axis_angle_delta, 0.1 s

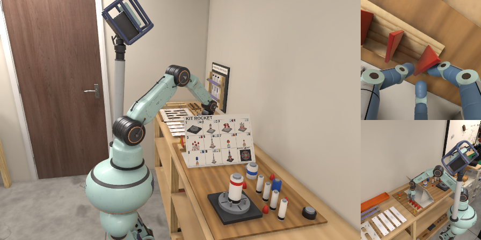R 487 307 933, 0 11 -99, 100 -2 0, 22, tips 0 -19 147, 16 10 146, -16 10 146. Base. Camera -28 -1072 1595, 23 91 -34, 97 -23 2

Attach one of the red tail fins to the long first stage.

position: 0.1 0.0 -1.6; rotation: 0.10 -0.98 0.19 0.1; gripper: 0.9; thumb: 0.0 0.4 -0.2; index: -0.5 -0.3 -0.2; middle: 0.5 -0.3 -0.2
